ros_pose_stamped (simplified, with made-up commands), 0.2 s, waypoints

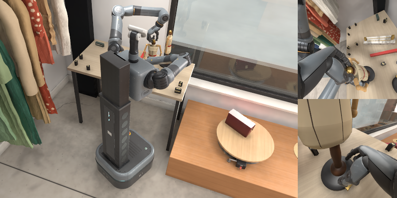R 453 157 30, 19 52 -83, 91 -42 -6, 42, tips 19 5 124, 27 83 124, 6 44 74, -13 41 66. L 458 192 352, 16 -13 -98, 78 -60 21, 25, tips 17 -20 123, 25 -61 125, 6 -63 125, -13 -40 67. Base. Camera -967 -1007 1428, 57 47 -68, 69 -72 8
right_pose: {position: {x: 0.4528, y: 0.1566, z: 0.0299}, orientation: {x: -0.811, y: -0.509, z: -0.227, w: 0.178}}
right_gripper: {position: 0.0422}
right_thumb: {thumb_x: 0.0189, thumb_y: 0.0049, thumb_z: 0.1236}
right_index: {index_x: 0.0269, index_y: 0.0832, index_z: 0.1245}
right_middle: {middle_x: 0.0056, middle_y: 0.0440, middle_z: 0.0737}
right_ring: {ring_x: -0.0132, ring_y: 0.0406, ring_z: 0.0658}
left_pose: {position: {x: 0.4580, y: 0.1917, z: 0.3520}, orientation: {x: 0.892, y: 0.439, z: 0.044, w: 0.095}}
left_gripper: {position: 0.0252}
left_thumb: {thumb_x: 0.0167, thumb_y: -0.0201, thumb_z: 0.1235}
left_index: {index_x: 0.0248, index_y: -0.0611, index_z: 0.1248}
left_middle: {middle_x: 0.0056, middle_y: -0.0625, middle_z: 0.1251}
left_ring: {ring_x: -0.0131, ring_y: -0.0403, ring_z: 0.0668}
base: {forward: 0.0000, left: 0.0000, turn_left: 0.000}

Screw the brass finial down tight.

right_pose: {position: {x: 0.4531, y: 0.1555, z: 0.0221}, orientation: {x: -0.813, y: -0.508, z: -0.219, w: 0.178}}
right_gripper: {position: 0.0415}
right_thumb: {thumb_x: 0.0165, thumb_y: 0.0063, thumb_z: 0.1236}
right_index: {index_x: 0.0269, index_y: 0.0848, index_z: 0.1248}
right_middle: {middle_x: 0.0056, middle_y: 0.0441, middle_z: 0.0729}
right_ring: {ring_x: -0.0132, ring_y: 0.0406, ring_z: 0.0650}
left_pose: {position: {x: 0.4599, y: 0.1920, z: 0.3510}, orientation: {x: 0.892, y: 0.440, z: 0.043, w: 0.095}}
left_gripper: {position: 0.0359}
left_thumb: {thumb_x: 0.0168, thumb_y: -0.0141, thumb_z: 0.1235}
left_index: {index_x: 0.0258, index_y: -0.0681, index_z: 0.1248}
left_middle: {middle_x: 0.0056, middle_y: -0.0695, middle_z: 0.1251}
left_ring: {ring_x: -0.0131, ring_y: -0.0403, ring_z: 0.0674}
base: {forward: 0.0001, left: 0.0000, turn_left: 0.000}
